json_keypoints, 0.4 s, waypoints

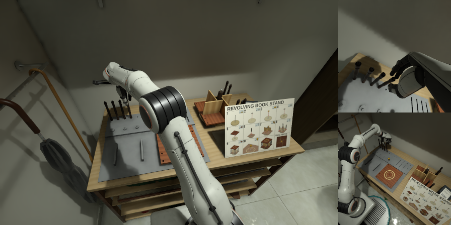R 803 266 998, 0 0 -100, 99 -17 0, 27, tips 21 42 176, 34 90 178, 9 91 178, -14 57 93, -30 55 85. Base. Camera 24 142 1567, 72 -14 -67, -19 -98 0
{"arm": {"points": [802.7, 266.0, 1117.6, 779.4, 269.8, 997.6, 825.7, 261.8, 997.6], "thumb": [21.0, 42.1, 176.2], "index": [33.9, 90.4, 178.2], "middle": [8.8, 90.6, 177.8], "ring": [-13.9, 57.2, 93.4], "little": [-30.1, 55.3, 84.5]}, "base": [0.0, 0.0, 0.000]}

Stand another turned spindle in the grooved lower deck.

{"arm": {"points": [802.1, 266.1, 1096.6, 786.6, 268.6, 976.6, 817.8, 263.2, 976.6], "thumb": [21.1, 48.8, 176.2], "index": [33.9, 79.9, 178.3], "middle": [8.8, 81.7, 177.8], "ring": [-13.9, 57.3, 93.6], "little": [-29.8, 55.2, 84.4]}, "base": [0.0, 0.1, 0.000]}
